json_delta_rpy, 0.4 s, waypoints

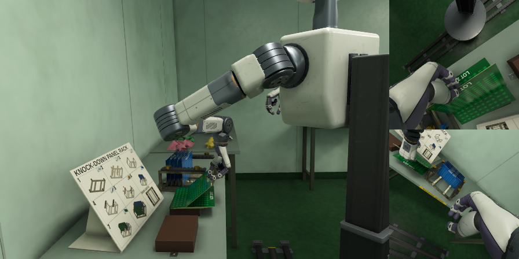R 480 -300 1174, 0 0 -100, 64 76 0, 11, tips 15 34 124, 23 60 125, 6 60 125, -10 40 66, -22 39 59. L 444 156 950, 41 53 -74, 46 58 67, 0, tips 15 -42 124, 24 -53 125, 7 -53 125, -10 -41 58, -21 -40 53. Base. Camera -451 847 1336, 81 -56 -16, -58 -82 -5

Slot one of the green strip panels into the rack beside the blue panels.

{"right": {"position": {"x": 0.0, "y": 0.1, "z": 0.0}, "thumb": {"thumb_x": 0.0, "thumb_y": 0.1, "thumb_z": 0.0}, "index": {"index_x": 0.0, "index_y": 0.3, "index_z": 0.2}, "middle": {"middle_x": 0.0, "middle_y": 0.8, "middle_z": 0.1}, "ring": {"ring_x": 0.0, "ring_y": 0.1, "ring_z": -0.4}, "little": {"little_x": 0.2, "little_y": -0.1, "little_z": 0.0}}, "left": {"position": {"x": 30.6, "y": 25.7, "z": 60.7}, "rotation": {"roll": -19.5, "pitch": 14.4, "yaw": 6.4}, "thumb": {"thumb_x": 2.2, "thumb_y": -20.2, "thumb_z": -8.4}, "index": {"index_x": -2.3, "index_y": 8.7, "index_z": -3.2}, "middle": {"middle_x": -2.2, "middle_y": 10.8, "middle_z": -5.9}, "ring": {"ring_x": -0.9, "ring_y": -1.2, "ring_z": -1.7}, "little": {"little_x": 0.0, "little_y": -1.0, "little_z": -1.4}}, "base": {"forward": 0.1, "left": 0.0, "turn_left": 0.0}}
